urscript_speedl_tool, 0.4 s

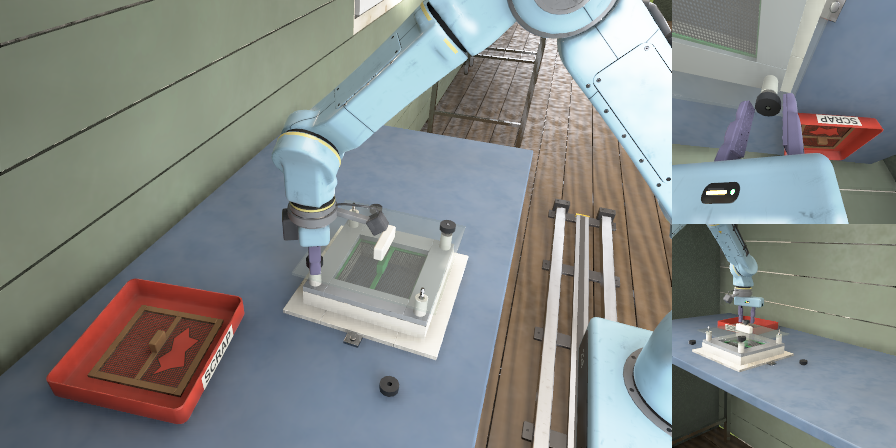R -32 487 576, 0 100 0, 9 0 -100, 35. Base. Camera 585, 0 58 81, 100 0 0

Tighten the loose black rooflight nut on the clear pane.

speedl(in_tool([0.032, -0.016, 0.001, 0.00, 0.00, -2.14]), a=5)
rq_move(130)
set_base([0.000, 0.000, 0.000])
